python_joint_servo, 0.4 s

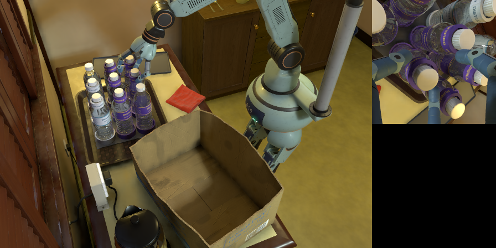R joints 10 17 93 2 36 59, 612 -104 219, 50 -8 -86, 28 -93 25, 67, tips 0 -41 146, 36 20 147, -36 21 146. Torso joints 316. Base. Camera 847 907 1021, -28 -62 -73, -91 41 0
arm.servo_j([0.175, 0.288, 1.619, 0.035, 0.621, 1.024])
arm.gripper.move(0.067)
arm.move_thumb(0.000, -0.041, 0.146)
arm.move_index(0.036, 0.020, 0.147)
arm.move_middle(-0.036, 0.021, 0.146)
torso.move(0.316)
base.move(0.000, 0.000, 0.000)

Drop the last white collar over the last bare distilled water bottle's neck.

arm.servo_j([0.306, 0.287, 1.486, 0.235, 0.717, 0.782])
arm.move_thumb(0.000, -0.042, 0.146)
